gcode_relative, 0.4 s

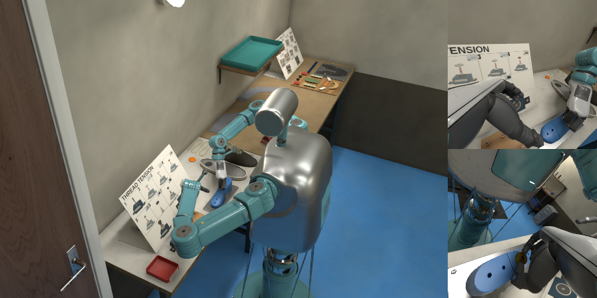R 363 -91 75, 0 -1 -100, -49 87 -1, 10, tips 16 29 106, 19 65 108, 6 43 66. L 404 81 187, -24 -67 -70, -97 18 15, 85, tips 15 3 125, 21 -96 125, 4 -96 126. Base. Camera -251 1302 1405, 32 -74 -59, -91 -41 2

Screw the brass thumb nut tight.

T1 G91 G1 X-0.5 Y-0.8 Z-0.2 A0.0 B0.0 C-36.9 S0.0
T1 M100 (middle) 0.0 1.0 -2.4
T2 G91 G1 X0.0 Y0.0 Z0.0 A0.0 B0.0 C0.0 S85.1
